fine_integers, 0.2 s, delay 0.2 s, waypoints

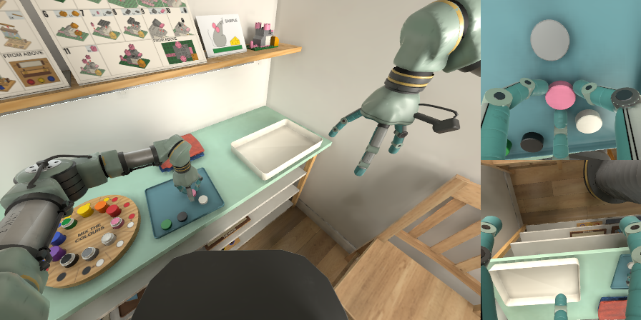R 423 -307 1114, 0 0 -100, 0 100 0, 142, tips 0 -82 147, 71 41 147, -71 41 147. L 521 200 799, 0 0 -100, 75 -66 0, 37, tips 0 25 146, 22 -13 146, -24 -14 146. Base. Camera 108 -2 1382, 72 -1 -69, -1 -100 0
42264,-30680,111364,1,-31400,-31,14210,0,-8183,14668,7070,4081,14674,-7070,4080,14674,52115,19965,79855,-28628,-12911,37,3691,0,2547,14629,2244,-1304,14613,-2405,-1422,14644,0,0,0

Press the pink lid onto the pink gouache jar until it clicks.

42309,-30594,111372,3,-31406,-19,14210,0,-8180,14669,7067,4080,14675,-7068,4079,14675,52117,20165,80255,-28580,-12893,-7,1655,0,970,13974,274,-193,13655,-264,-199,13683,-11,54,2
